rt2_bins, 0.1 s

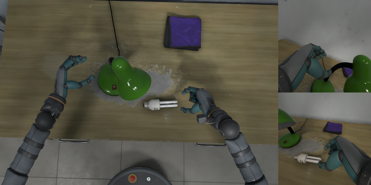R 499 -149 96, 4 59 -81, 100 -7 0, 29, tips 15 16 124, 15 77 125, 6 44 73, -10 40 63, -21 39 58. L 583 202 198, 49 -79 -37, -87 -44 -22, 52, tips 15 -13 124, 21 -80 125, 4 -80 125, -12 -81 122, -27 -83 109. Camera 304 15 1177, 20 0 -98, 3 -100 0

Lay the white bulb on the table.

0 128 125 135 128 128 128 177 128 128 128 128 128 128 128 128 128 128 128 128 128 128 129 128 128 128 128 128 128 116 128 128 128 128 128 128 128 128 128 128 128 128 128 128 128
